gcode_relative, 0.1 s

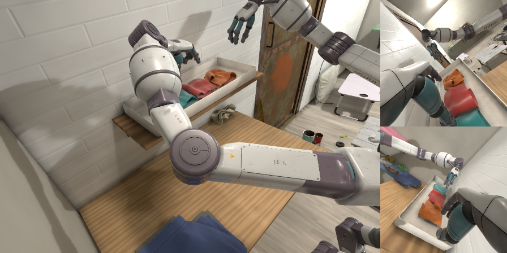R 861 -5 517, 10 22 -97, -13 97 20, 42, tips 21 27 153, 30 89 155, 5 90 155. L 801 339 488, 19 -26 -95, -20 93 -30, 78, tips 22 9 153, 22 -125 154, 8 -54 92. Base. Camera 48 755 844, 70 -36 -61, -53 -84 -11

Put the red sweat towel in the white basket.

T1 G91 G1 X0.0 Y0.0 Z0.0 A0.0 B0.0 C0.0 S42.5
T2 G91 G1 X-2.2 Y-8.5 Z-3.6 A0.9 B0.6 C0.4 S73.9
T2 M100 (thumb) 0.0 -1.7 -0.1
T2 M100 (index) 0.0 2.3 -0.1
T2 M100 (middle) -1.0 0.0 0.2
